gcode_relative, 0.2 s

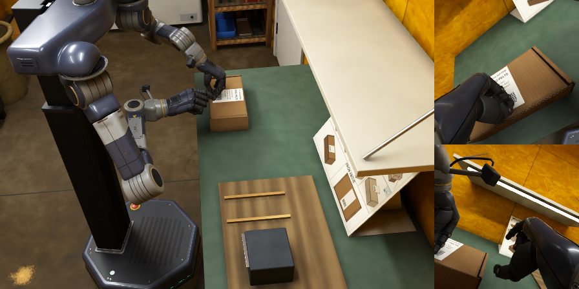R 340 44 984, 69 40 -61, 64 6 76, 38, tips 15 11 124, 15 83 126, 7 44 74, -10 40 66, -21 39 59. L 345 199 917, -7 -10 -99, -98 -17 9, 0, tips 14 -41 124, 21 -50 125, 4 -50 124, -12 -51 122, -28 -53 109. Base. Camera 574 -1123 1870, -13 73 -67, 99 13 -5

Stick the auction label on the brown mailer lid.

T1 G91 G1 X15.3 Y-31.2 Z19.9 A0.0 B0.0 C0.0 S37.5
T2 G91 G1 X2.4 Y4.7 Z19.8
T2 M100 (thumb) 0.0 1.2 0.0
T2 M100 (index) 0.8 -1.9 0.6
